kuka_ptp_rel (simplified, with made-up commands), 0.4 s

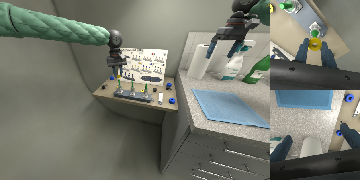R joints 133 74 -104 111 -69 111 -140, 599 -486 302, 0 0 -100, 0 100 0, 110. L joints 125 32 -113 109 116 -78 83, 696 58 162, 0 0 -100, -27 96 0, 28. Torso joints 473. Camera 147 -10 429, 81 -6 -58, -8 -100 0

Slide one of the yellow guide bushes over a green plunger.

L: PTP_REL {A1 -0.11, A2 0.02, A3 -0.02, A4 0.28, A5 -0.18, A6 0.17, A7 0.26}
L: GRIP(24.8)
